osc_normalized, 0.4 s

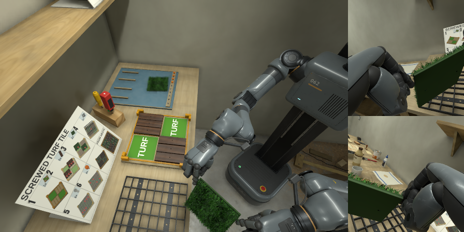R 811 -82 1144, 43 22 -88, 90 -8 42, 0, tips 23 44 81, 24 49 124, 6 44 75, -13 40 67. L 787 97 1139, 36 -42 -83, -90 7 -43, 0, tips 23 -44 80, 24 -49 124, 6 -44 75, -13 -40 67. Base. Camera 990 43 1726, -38 -51 -77, -80 60 0

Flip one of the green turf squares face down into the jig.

[0.000, -0.003, -0.002, 0.000, 0.000, 0.000, 1.00, 0.000, 0.000, 0.000, 0.000, 0.000, 0.000, 0.000, 0.000, 0.000, 0.000, 0.000, 0.000, 0.000, 0.000, 0.000, 0.000, 0.000, 0.000, 1.00, 0.000, 0.000, 0.000, 0.000, 0.000, 0.000, 0.000, 0.000, 0.000, 0.000, 0.000, 0.000, 0.104, -0.002, -0.074]
